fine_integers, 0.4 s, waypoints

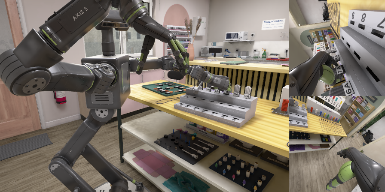R 290 -424 351, 0 0 -100, 100 0 0, 96, tips 15 -12 123, 21 106 124, 4 106 125, -13 107 122, -28 104 102. L 669 173 139, 57 63 -53, -74 67 -1, 15, tips 15 -27 124, 15 -69 125, 7 -44 66, -10 -41 59, -22 -40 54. Base. Camera 297 -912 421, -10 95 -28, 99 10 -2
28959,-42432,35073,-22194,-22194,-7,9600,1494,-1203,12306,2112,10565,12424,394,10633,12532,-1255,10668,12163,-2815,10436,10223,66878,17342,13917,-8833,19744,4807,1497,1512,-2657,12437,1509,-6889,12525,677,-4420,6608,-995,-4136,5905,-2178,-4016,5355,0,0,0

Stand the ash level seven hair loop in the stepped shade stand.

28917,-42370,35107,-22205,-22201,-9,9600,1492,-1200,12307,2112,10562,12425,393,10631,12533,-1256,10666,12164,-2816,10434,10224,66888,17342,13305,-8838,19745,4803,4,1524,-3140,12335,1530,-6369,12420,678,-4422,6622,-1002,-4133,5903,-2095,-4044,5283,-18,30,-1
